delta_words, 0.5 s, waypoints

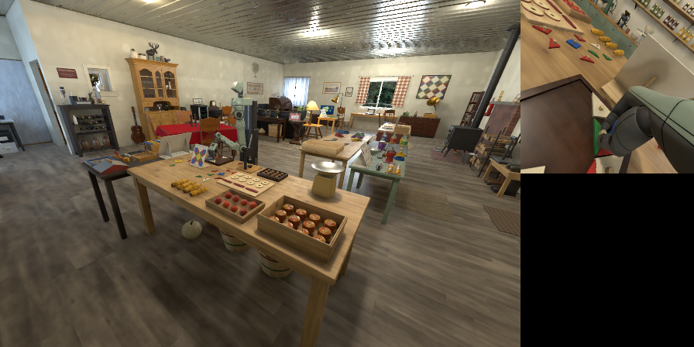R -516 710 2170, -1 100 0, -37 0 -93, 2, tips 20 39 149, 22 69 151, 8 53 81, -13 50 72. Base. Camera 756, 1 38 92, 100 -3 0

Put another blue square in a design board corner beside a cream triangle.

R up 8 near 2 open 10t500495500i499509500m500500504r500499505 B500500500
